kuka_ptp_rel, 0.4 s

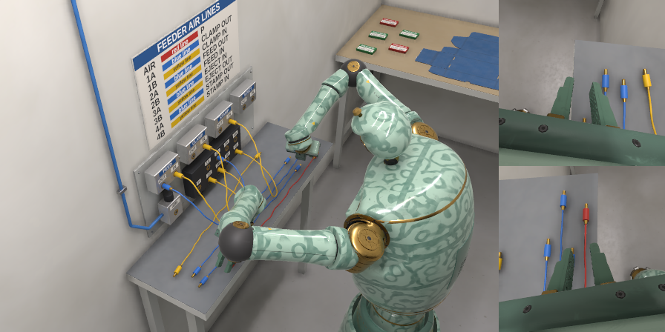R joints 128 27 -124 116 -132 120 -62, 469 -244 94, 11 -61 -79, -98 -21 2, 24. L joints 128 42 -128 121 -142 122 -66, 460 325 84, 9 61 -79, 99 -15 -1, 24. Torso joints 228. Base. Camera -121 1106 1311, 40 -64 -66, -86 -51 -3

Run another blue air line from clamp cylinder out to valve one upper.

R: PTP_REL {A1 -6.64, A2 -4.82, A3 -2.61, A4 -18.47, A5 1.14, A6 -1.65, A7 -1.46}
L: PTP_REL {A1 -7.15, A2 -7.78, A3 0.99, A4 -20.42, A5 2.91, A6 -3.23, A7 -2.16}
